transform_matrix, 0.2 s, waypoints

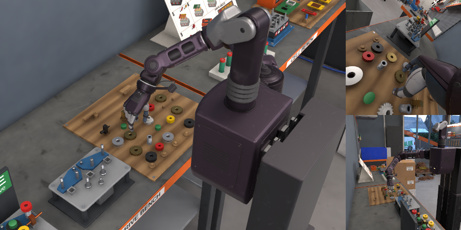R 462 -156 930, 0 0 -100, 7 100 0, 32, tips 13 9 104, 13 70 105, 5 37 63, -8 34 56, -18 33 50. Base. Camera -275 717 1990, 42 -61 -67, -81 -59 3
matrix: -0.998 0.070 0.001 0.462 0.070 0.998 0.000 -0.156 -0.001 0.000 -1.000 0.930; gripper: 0.032; thumb: 0.013 0.009 0.104; index: 0.013 0.070 0.105; middle: 0.005 0.037 0.063; ring: -0.008 0.034 0.056; little: -0.018 0.033 0.050
base: 0.000 0.000 0.000

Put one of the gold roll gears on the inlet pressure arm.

matrix: -0.997 0.074 0.000 0.463 0.074 0.997 0.000 -0.155 0.000 0.000 -1.000 0.932; little: -0.018 0.032 0.050
